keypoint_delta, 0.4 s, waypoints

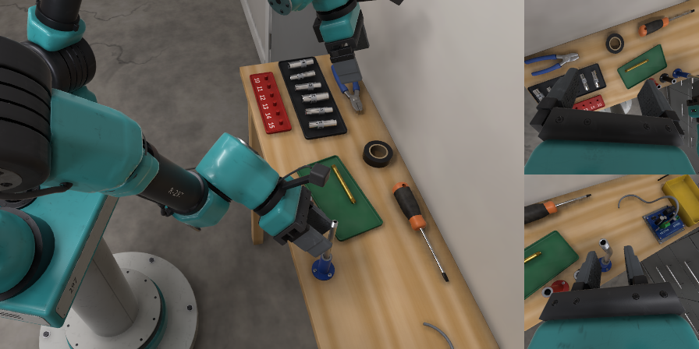R 97 670 376, 75 57 -34, -19 -30 -93, 39. L 174 564 692, 41 90 -17, -27 -6 -96, 94. Camera 791, 0 80 60, 100 0 0

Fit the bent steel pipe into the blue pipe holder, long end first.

R468472514511517549491483449
